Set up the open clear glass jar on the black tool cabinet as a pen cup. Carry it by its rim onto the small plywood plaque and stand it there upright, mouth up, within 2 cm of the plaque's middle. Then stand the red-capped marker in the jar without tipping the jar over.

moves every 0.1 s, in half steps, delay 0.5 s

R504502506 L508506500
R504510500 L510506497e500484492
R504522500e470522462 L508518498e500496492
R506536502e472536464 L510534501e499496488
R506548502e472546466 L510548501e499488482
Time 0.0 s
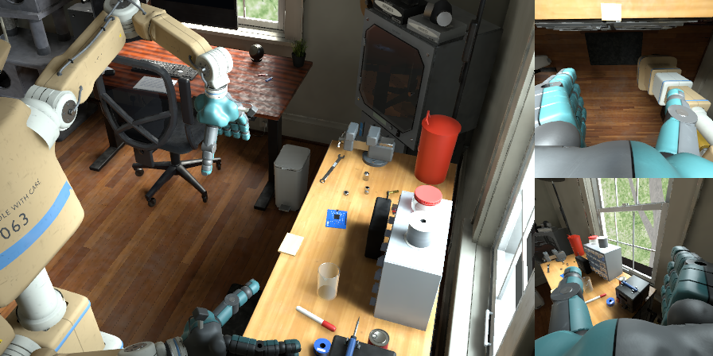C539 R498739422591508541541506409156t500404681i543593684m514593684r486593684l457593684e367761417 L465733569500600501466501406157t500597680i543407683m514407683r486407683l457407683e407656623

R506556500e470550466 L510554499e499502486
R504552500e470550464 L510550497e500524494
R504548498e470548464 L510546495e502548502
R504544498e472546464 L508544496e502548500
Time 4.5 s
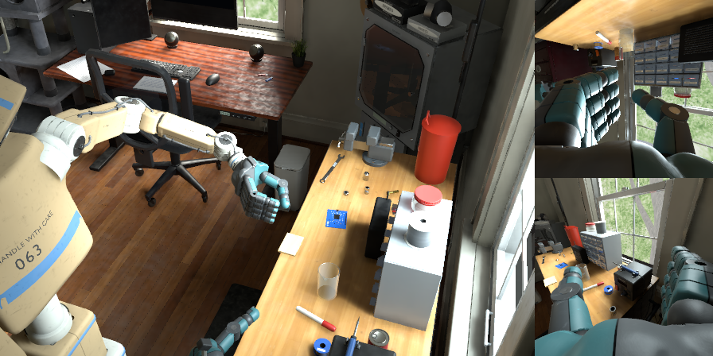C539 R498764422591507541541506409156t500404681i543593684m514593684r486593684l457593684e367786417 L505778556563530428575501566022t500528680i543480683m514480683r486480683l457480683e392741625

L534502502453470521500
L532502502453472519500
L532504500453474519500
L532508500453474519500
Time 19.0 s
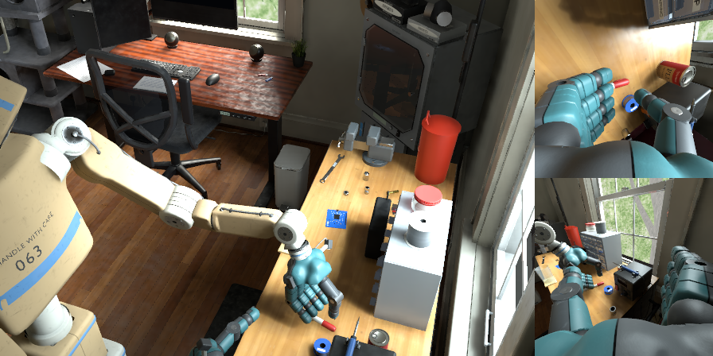C539 R498764422591507541541506409156t500404681i543593684m514593684r486593684l457593684e367786418 L536812489533590472568456442037t500533680i543470683m514470683r486470683l457470683e442763541

L502524502
L489522513
L475520525
L462520534m500497501r500497501
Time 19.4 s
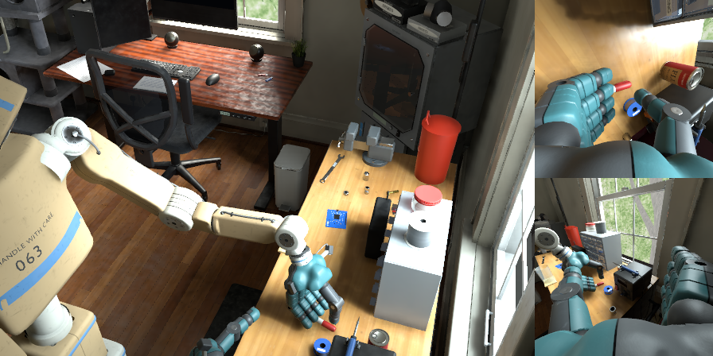C539 R498764422591507541541506409156t500404681i543593684m514593684r486593684l457593684e367786418 L536817488533590471569456442037t500533680i543470683m514470683r486470683l457470683e442763539

L458518540
L454518541m500496501r500496501
L456520538m500495502r500495502
L462520532
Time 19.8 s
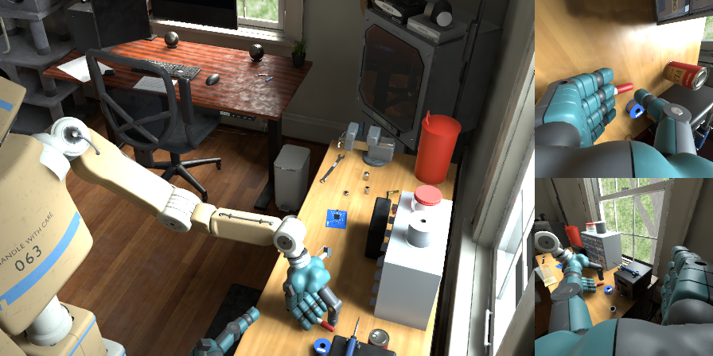C539 R498764422591507541541506409156t500404681i543593684m514593684r486593684l457593684e367786418 L535819489534590471568456442035t500533680i543472683m514472683r486472683l457472683e441764540

L470520528m500494502r500494502
L485520519
L495520510m500493502r500493502
hold
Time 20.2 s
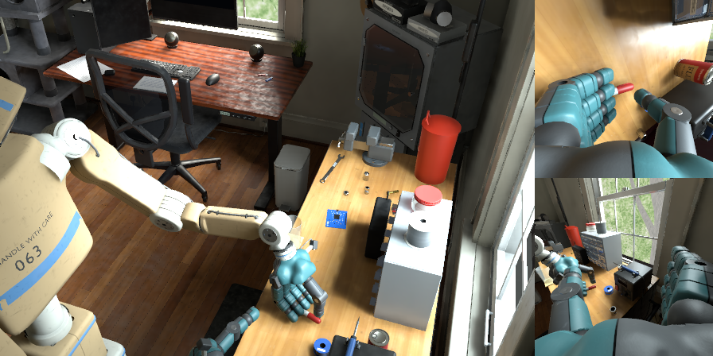C539 R498764422591507541541506409156t500404681i543593684m514593684r486593684l457593684e367786418 L525819496534590472568456442035t500533680i543472683m514472683r486472683l457472683e433772548

Lm500492502r500492502
L498516506
L498498506m500491502r500491502
L500476504500502502500
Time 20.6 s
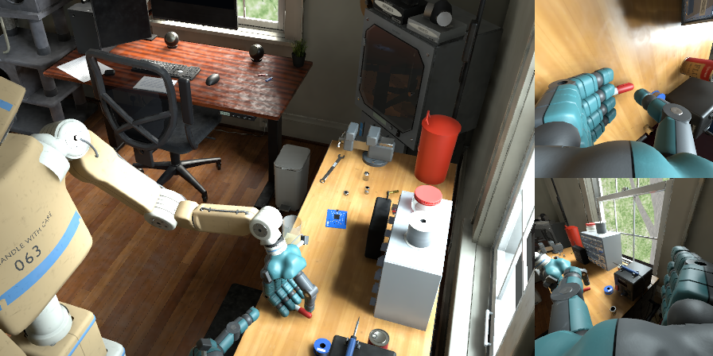C539 R498764422591507541541506409156t500404681i543593684m514593684r486593684l457593684e367786418 L520819500534590471568455442035t500533680i543472683m514472683r486472683l457472683e427776553

L504458500506514498500m500495501r500495501
L506456496514528495500m500501500r500501500
L508474494521542491500m500502500r500502500
L510492493527554489500
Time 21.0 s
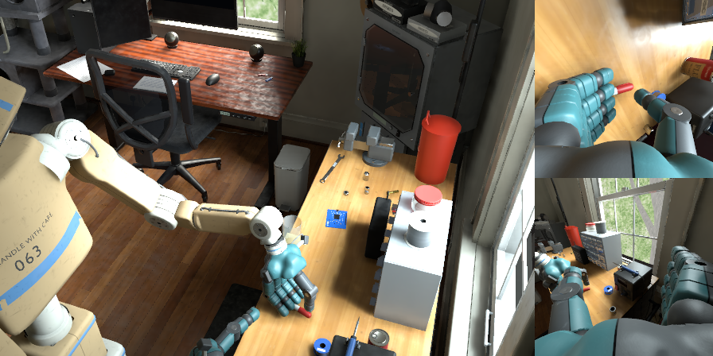C539 R498764422591507541541506409156t500404681i543593684m514593684r486593684l457593684e367786418 L520819500533590472568456442037t500533680i543471683m514471683r486471683l457471683e427776553

L510502493529558492500
L510504493529558492500m500501500r500501500
L512502493527558491500
L510502493526560493500
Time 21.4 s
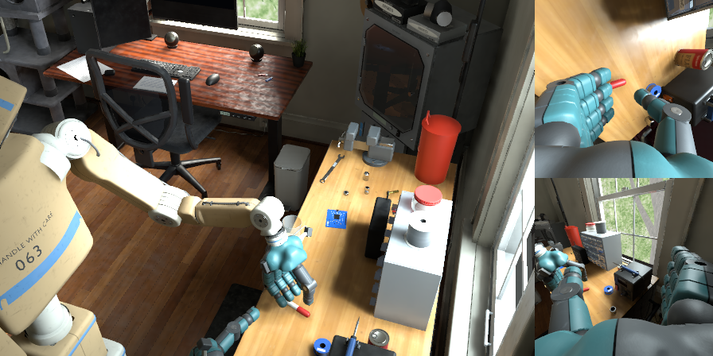C539 R498764422591507541541506409156t500404681i543593684m514593684r486593684l457593684e367786418 L520809500532591473558459430039t500533680i543468684m514468684r486468684l457468684e430773554

L510502493526560497500
L510502493526560499500
L512502493526558505500
L512504493525556513500
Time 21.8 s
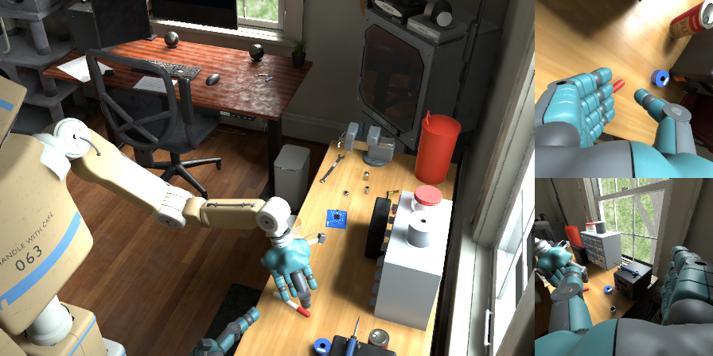C539 R498764422591507541541506409156t500404681i543593684m514593684r486593684l457593684e367786418 L521809499528594479519474405038t500533680i543469684m514469684r486469684l457469684e434770549

L513510491525554521500
L513522491523546523500
L509534490515528517500
L504540494508512508500
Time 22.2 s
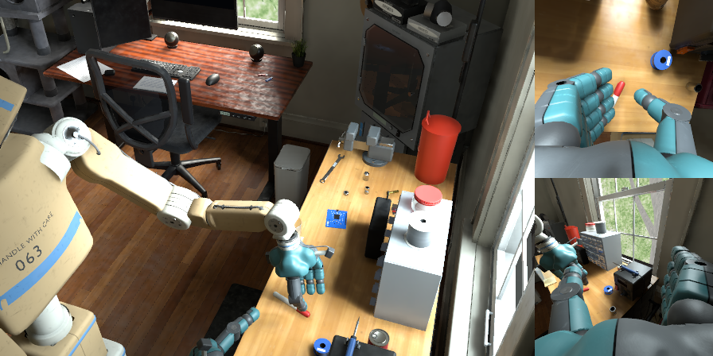C539 R498764422591507541541506409156t500404681i543593684m514593684r486593684l457593684e367786418 L522808497520597486473492404038t500533680i543469684m514469684r486469684l457469684e439765543

L504530498
hold
L508508502
hold
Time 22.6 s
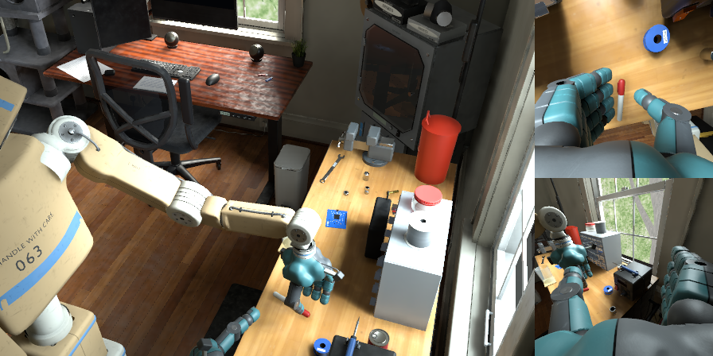C539 R498764422591507541540506409156t500404681i543593684m514593684r486593684l457593684e367786418 L524810495502600498441499419038t500533680i543469684m514469684r486469684l457469684e450751532

L504510498
L494514492500502500500
L483522487
L477524487500502500500
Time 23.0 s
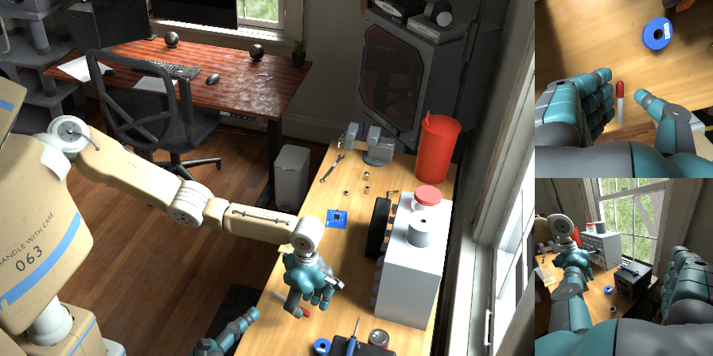C539 R498764422591507541541506409156t500404681i543593684m514593684r486593684l457593684e367786418 L523814495499600499439499421038t500533680i543469684m514469684r486469684l457469684e451747528

L479524487500502502500
L490524491500502502500
L504522498
L512518507
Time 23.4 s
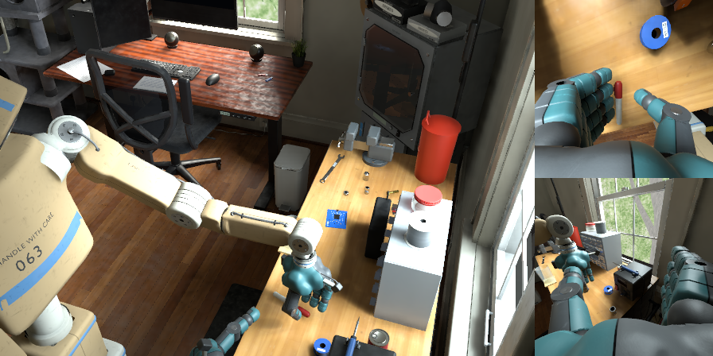C539 R498764422591507541541506409156t500404681i543593684m514593684r486593684l457593684e367786418 L522815494500600499438500421038t500533680i543469684m514469684r486469684l457469684e450749529

L515516513
L519516517
L521518517
L521520519r500499500l500499500
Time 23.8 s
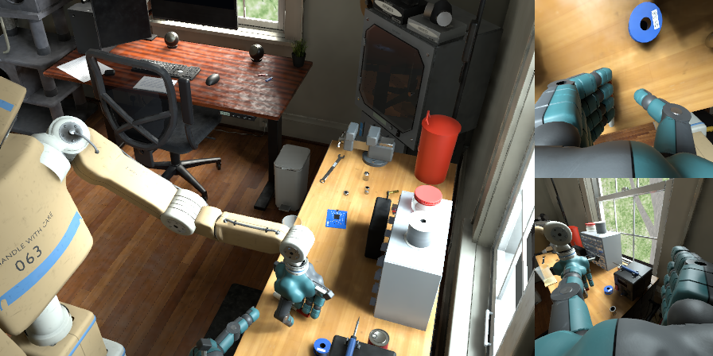C539 R498764422591507541541506409156t500404681i543593684m514593684r486593684l457593684e367786418 L517819492500600500437500422038t500533680i543470684m514470684r486470683l457470684e446755528

L523522523
L523526519
L521526513
L516520507
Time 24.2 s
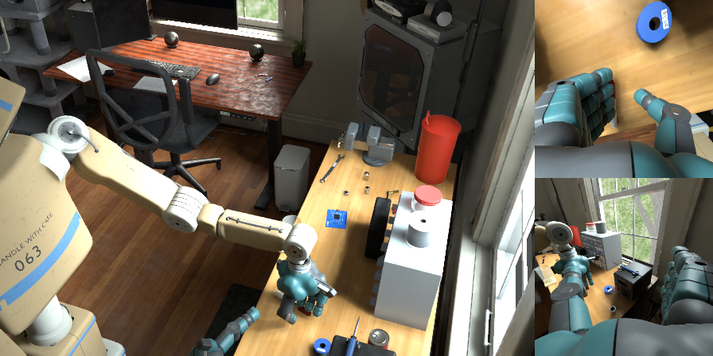C539 R498764422591507541541506409156t500404681i543593684m514593684r486593684l457593684e367786418 L520819494500600500437500422037t500533680i543470683m514470683r486470683l457470683e448753529

L512520503
Ll500498501
L510520503500502498500
Ll500497501
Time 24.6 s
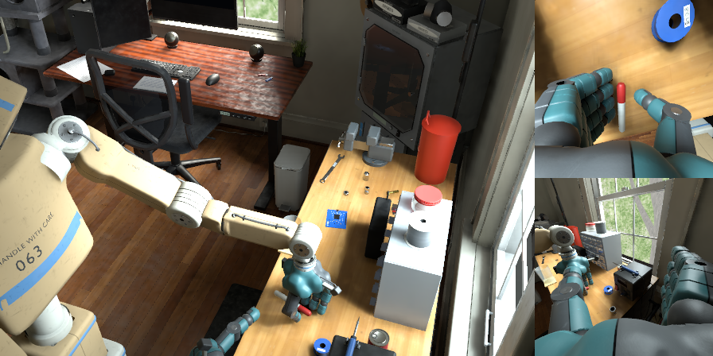C539 R498764422591507541541506409156t500404681i543593684m514593684r486593684l457593684e367786418 L523823499499600499437499422037t500533680i543471683m514471683r486471683l457471683e450750529

hold
Ll500497501
L510518503
L510516503t500498500i500502500m500502500r500502500l500501501
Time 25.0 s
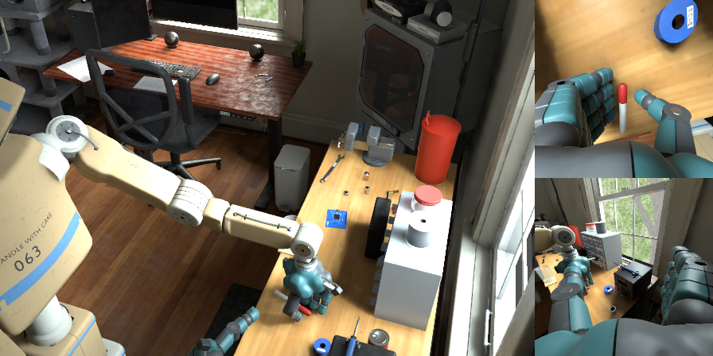C539 R498764422591507541541506409156t500404681i543593684m514593684r486593684l457593684e367786418 L523823499499600500438499422036t500533680i543471683m514471683r486471683l457471683e451747528

Lt500495500i500504500m500504500r500504500l500504500
hold
Li500504500m500504500r500504500l500504500
Lt500495500i500504500m500504500r500504500l500504500
hold
Lt500496500i500504500m500504500r500504500l500504500
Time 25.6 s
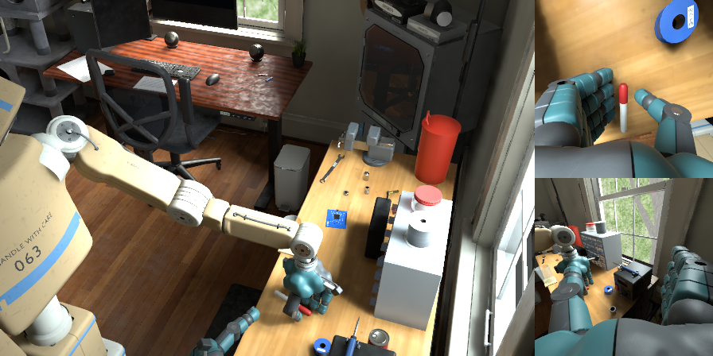C539 R498764422591507541541506409156t500404681i543593684m514593684r486593684l457593684e367786418 L524823499500600500437500422036t500533680i543472683m514472683r486472683l457472683e451747529

Lt500496500i500504500m500504500r500504500l500504500
Lt500496500
Lt500496500i500504500m500504500r500504500l500504500
Lt500496500
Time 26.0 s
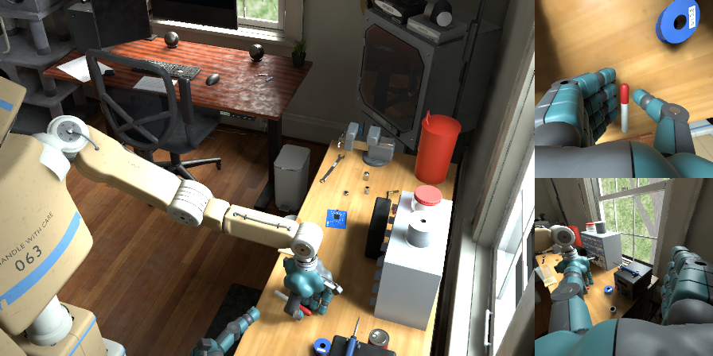C539 R498764422591507541541506409156t500404681i543593684m514593684r486593684l457593684e367786418 L524823499500600500437500422027t500529680i543476683m514476683r486476683l457476683e451748529

Lt500496501i500504501m500504501r500504501l500504501
Lt500496501i500504501m500504501r500504501l500504501
Lt500495500i500504500m500504500r500504500l500504500
Lt500499500i500505500m500505500r500502500l500505500
Li500506500m500501500r500500499l500506500
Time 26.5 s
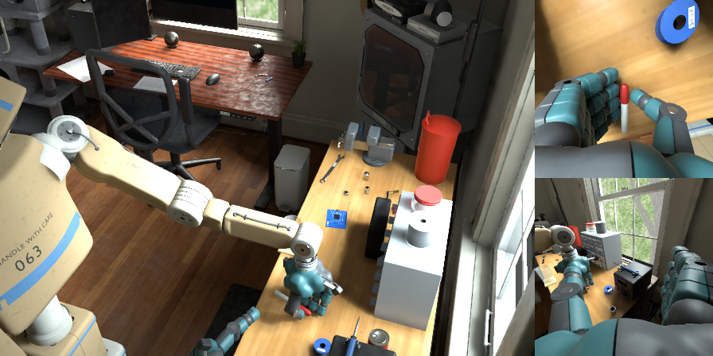C539 R498764422591507541541506409156t500404681i543593684m514593684r486593684l457593684e367786418 L524823499500600500437500422019t500525680i543481683m514481683r486481683l457481683e451748529

Lr500499500
Li500506500l500506500
hold
Lt500494498i500503499m500503499r500503499l500503499
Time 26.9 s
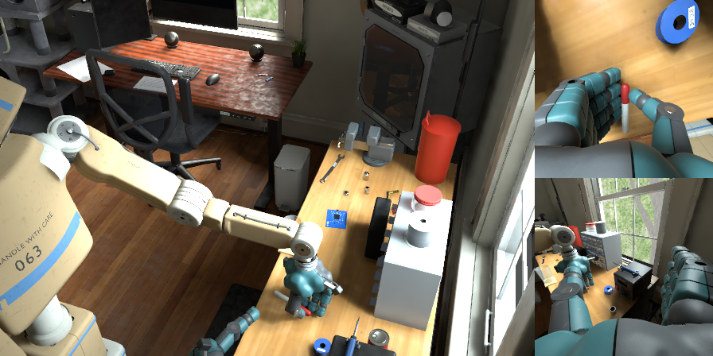C539 R498764422591507541541506409156t500404681i543593684m514593684r486593684l457593684e367786418 L524822499500600500437500422012t500523681i543485684m514485684r486485684l457485684e451748529

Lt500486495i500506498m500506498r500506498l500506498
Lt500479491i500509496m500509496r500509496l500509496
Lt500478490i500509496m500509496r500509496l500509496
Lt500479491i500509496m500509496r500509496l500509496
L504516498
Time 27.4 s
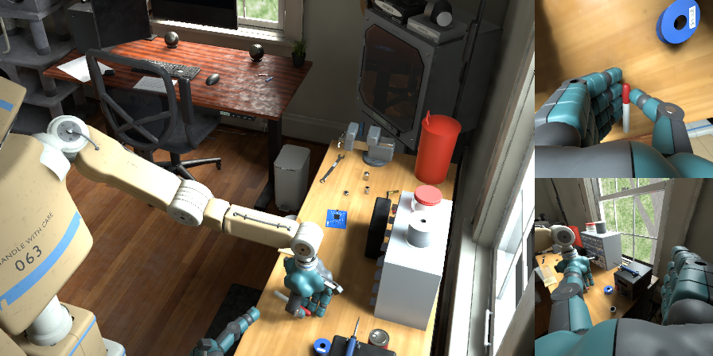C539 R498764422591507541541506409156t500404681i543593684m514593684r486593684l457593684e367786418 L524822499500600501437501422011t500524681i543487684m514487684r486487684l457487684e451747529

hold
hold
L504502498
L502484500
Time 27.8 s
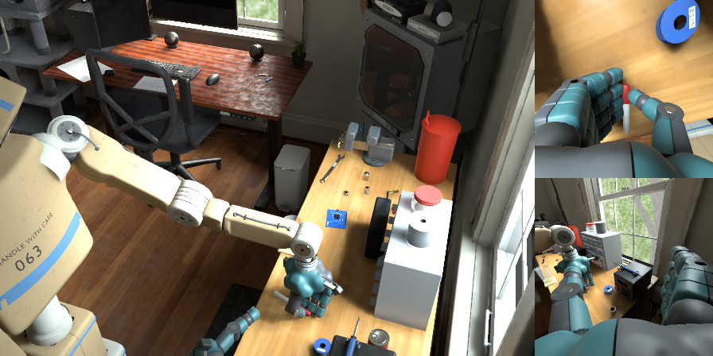C539 R498764422591507541541506409156t500404681i543593684m514593684r486593684l457593684e367786418 L524822499500600501437501422007t500521680i543488683m514488683r486488683l457488683e451748529

L504454506498498494500
L503432514497496484500
L499436526496496472500
L498452534494494464500
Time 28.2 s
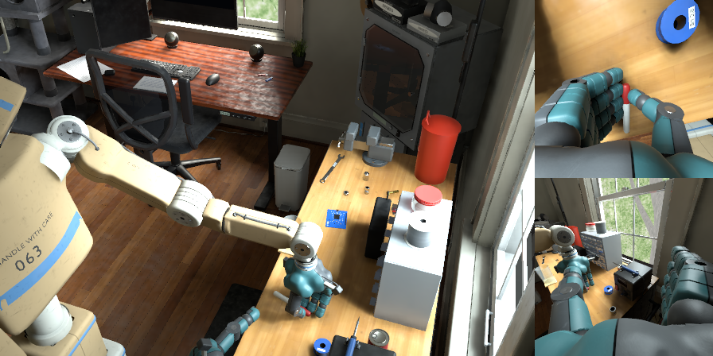C539 R498764422591507541541506409156t500404681i543593684m514593684r486593684l457593684e367786418 L524822499500600500437500422007t500521680i543488683m514488683r486488683l457488683e451748529

L500460538492492460500
L502458540493492454500
L501452546493490452500
L501446556493484452500
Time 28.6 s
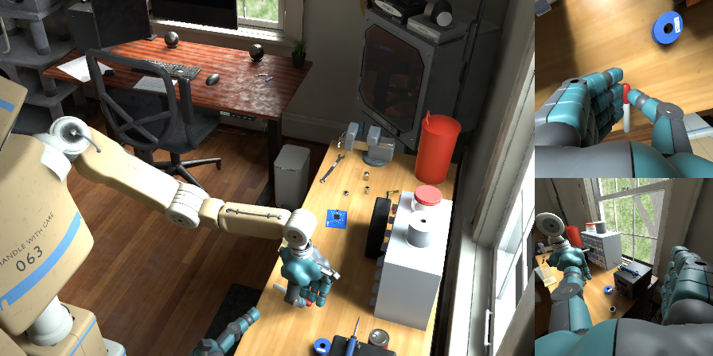C539 R498764422591507541541506409156t500404681i543593684m514593684r486593684l457593684e367786418 L524810501510600499439505421006t500520679i543488683m514488683r486488683l457488683e447755535

L502440566491478451500
L502438574493474454500
L504438580492472458500
L507442585492472460500
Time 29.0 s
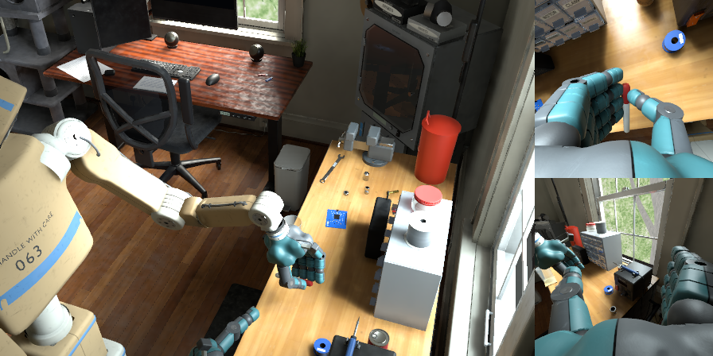C539 R498764422591507541541506409156t500404681i543593684m514593684r486593684l457593684e367786418 L523799509542590496447521418006t500520679i543488683m514488683r486488683l457488683e434771549

L507450591492472460500
L507460595494472460500
L507470599496474462500
L507482599496476466500
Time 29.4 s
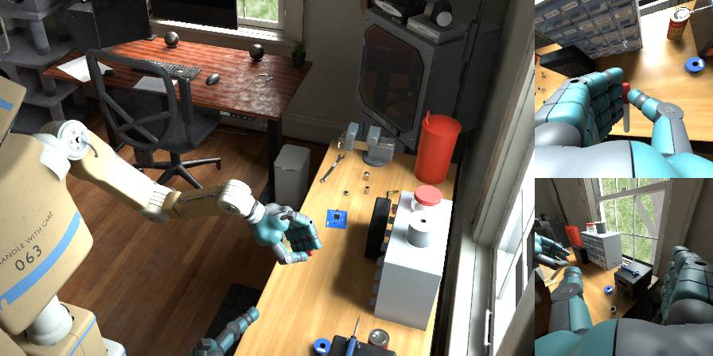C539 R498764422591507541541506409156t500404681i543593684m514593684r486593684l457593684e367786418 L522784523572570501471530409006t500520679i543488683m514488683r486488683l457488683e420779563

L505492586498480472500
L506500564499486480500
L506506538501492488500
L507508514
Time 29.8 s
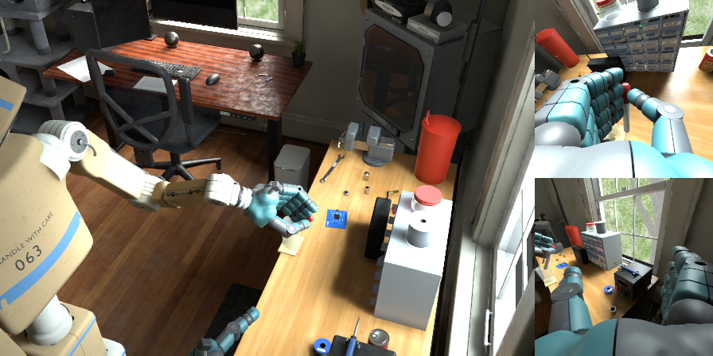C539 R498764422591507541541506409156t500404681i543593684m514593684r486593684l457593684e367786418 L523772542588546514500529404006t500520679i543488683m514488683r486488683l457488683e410780577

L506506502
Lt500481492m500509496r500509496l500509496
hold
L504516502
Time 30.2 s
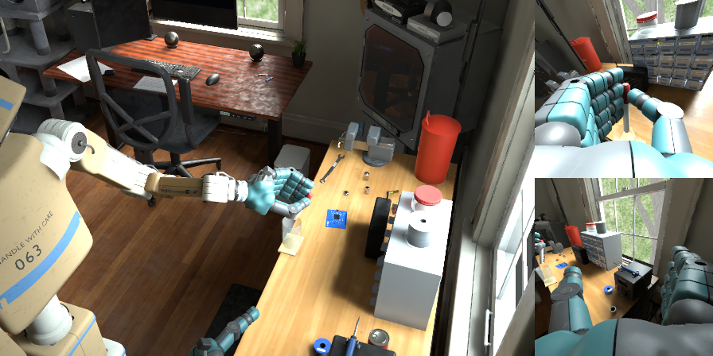C539 R498764422591507541541506409156t500404681i543593684m514593684r486593684l457593684e367786418 L523769559592530524517526405006t500520679i543488683m514488683r486488683l457488683e402778588

L504532502500500500500
L502544500
L502546500
L500544502
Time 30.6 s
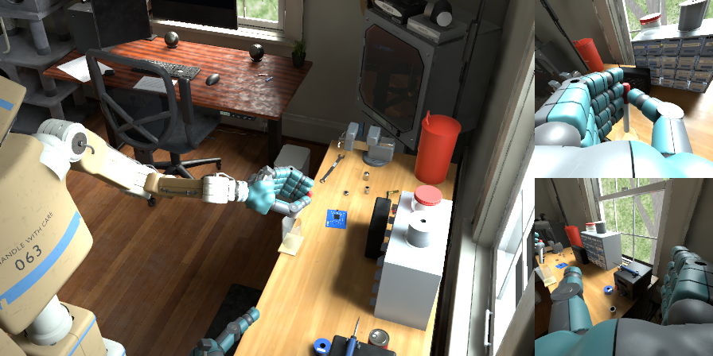C539 R498764422591507541541506409156t500404681i543593684m514593684r486593684l457593684e367786417 L523769560592529525518526405006t500520679i543488683m514488683r486488683l457488683e401778588

L496542504
L494538504
L494536502
L494534502
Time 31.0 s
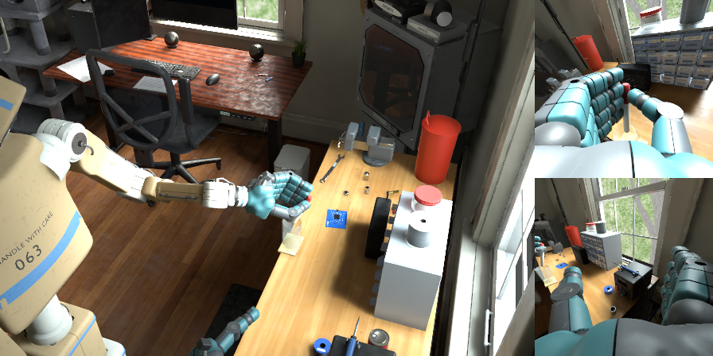C539 R498764422591507541541506409156t500404681i543593684m514593684r486593684l457593684e367786418 L523775560592529526518526405006t500520679i543488683m514488683r486488683l457489683e399780586

L494536504
L496534504
L494534504
L496526502
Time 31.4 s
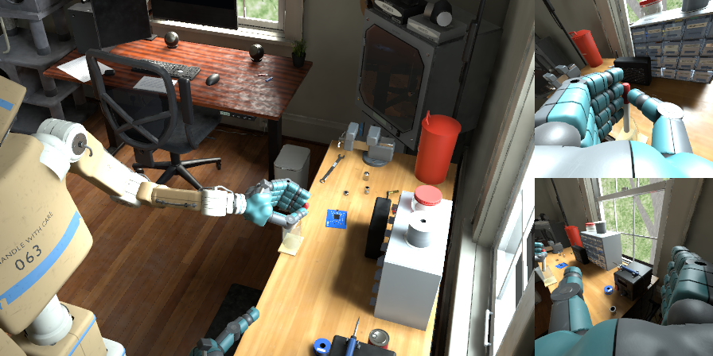C539 R498764422591507541541506409156t500404681i543593684m514593684r486593684l457593684e367786418 L521782561592529526518526405006t500520679i543488683m514488683r486488683l457489683e394783584

hold
hold
Lt500482493
hold
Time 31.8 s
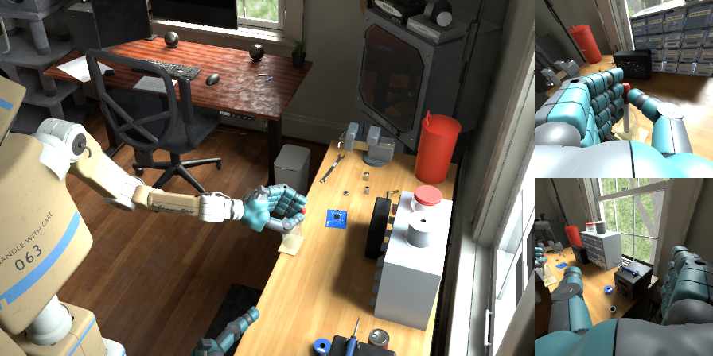C539 R498764422591507541541506409156t500404681i543593684m514593684r486593684l457593684e367786418 L519788561592529526518526405006t500520679i543489683m514488683r486488683l457489683e390785583

Lt500491497i500504498m500505498r500505498l500505498
Lt500499500i500499500m500499500r500499500l500499500
Lt500501500
Lt500501500i500498500m500498500r500498500l500498500
Lt500502500i500498500m500498500r500498500l500498500
Lt500502500i500497500m500497500r500497500l500497500
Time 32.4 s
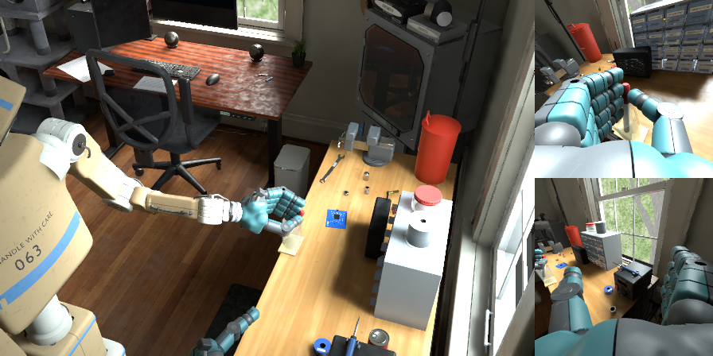C539 R498764422591507541541506409156t500404681i543593684m514593684r486593684l457593684e367786418 L518790562592529526518526405006t500520679i543489683m514488683r486488683l457489683e388785582

Lt500507500i500491500m500490500r500491500l500491500
Lt500505500m500491500
Lt500503500i500494500r500494500l500494500
Li500497500r500497500l500497500
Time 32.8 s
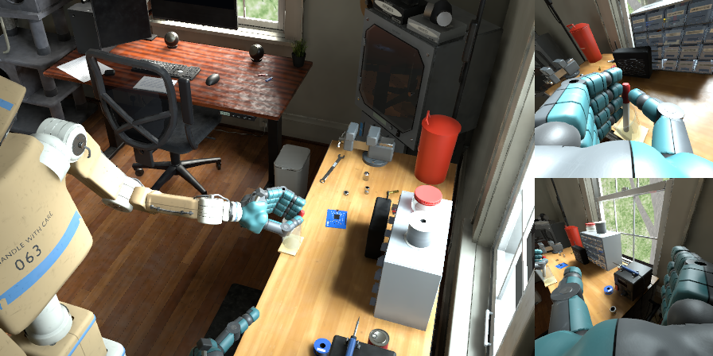C539 R498764422591507541541506409156t500404681i543593684m514593684r486593684l457593684e367786418 L518790562592529526518526405010t500522680i543487683m514487683r486487683l457487683e388785582

L500500498
L492486496
L486472497t500505500i500494500m500494500r500494500l500494500
L482464503t500511500i500489500m500489500r500489500l500489500
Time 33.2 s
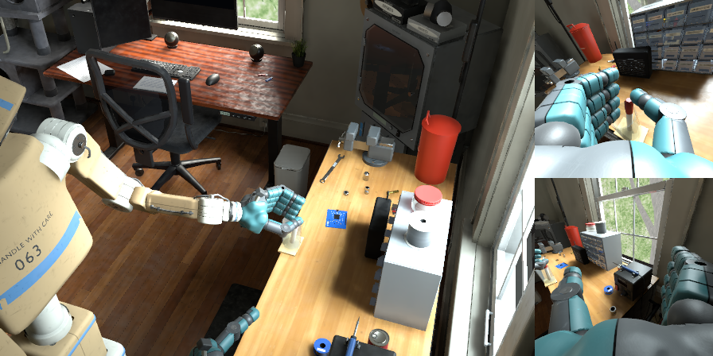C539 R498764422591507541541506409156t500404681i543593684m514593684r486593684l457593684e367786418 L518790562592529526518526405022t500526680i543479684m514479684r486479684l457479684e388785582

L481454515t500516500i500484500m500484500r500484500l500484500
L482442527t500519500i500483500m500483500r500483500l500483500
L482438533t500519500i500483500m500483500r500483500l500483500
L482440533i500488500m500488500r500488500l500488500
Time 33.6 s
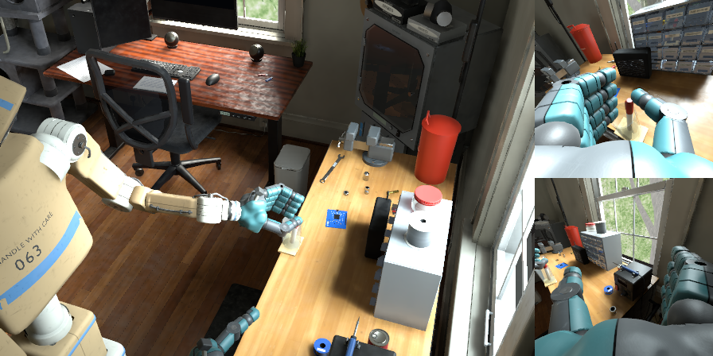C539 R498764422591507541541506409156t500404681i543593684m514593684r486593684l457593684e367786418 L517788561592529526518526405025t500527680i543476684m514476684r486476684l457476684e387785583

L486450529
L491464522t500505500
L497482514
L504494506
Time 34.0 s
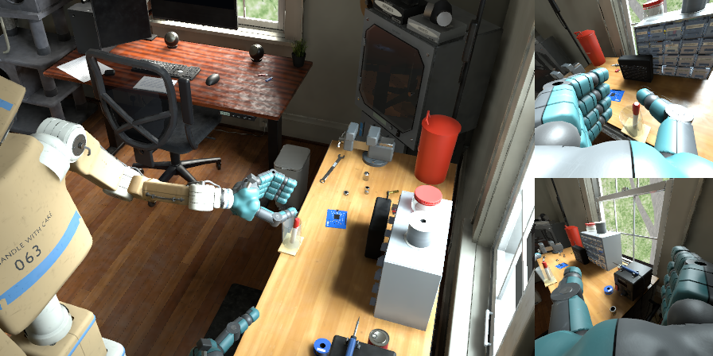C539 R498764422591507541541506409156t500404681i543593684m514593684r486593684l457593684e367786418 L511776564592529526518526405054t500540680i543461684m514461684r486461684l457461684e388780593

hold
hold
L504506502
hold
